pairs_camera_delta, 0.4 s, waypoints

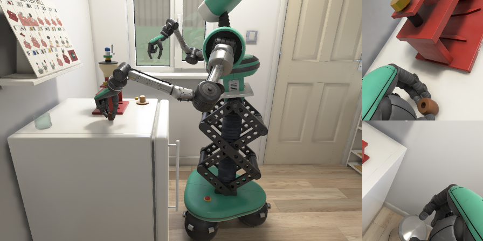R -160 -389 1474, -2 98 20, -100 -1 -4, 17, tips 15 24 124, 15 70 125, 7 43 74, -10 41 66, -21 39 60. L -303 -26 1032, -2 94 35, 84 21 -50, 19, tips 15 -29 124, 23 -64 125, 6 -61 125, -10 -40 61, -21 -40 55. Base. Camera 1219, 2 -94 -35

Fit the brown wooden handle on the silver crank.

R: position x=+0 y=+0 z=+0 grip=-1 thumb thumb_x=+0 thumb_y=+0 thumb_z=+0 index index_x=-1 index_y=+0 index_z=+0 middle middle_x=+0 middle_y=+0 middle_z=+0 ring ring_x=+0 ring_y=+0 ring_z=+0 little little_x=+0 little_y=+0 little_z=+0 | L: position x=+1 y=-9 z=-3 grip=-15 thumb thumb_x=+0 thumb_y=-9 thumb_z=-2 index index_x=+0 index_y=+4 index_z=-1 middle middle_x=+0 middle_y=+5 middle_z=-2 ring ring_x=+0 ring_y=-1 ring_z=-4 little little_x=+0 little_y=+0 little_z=-3 | base forward=+0 left=+0 turn_left=+0.0
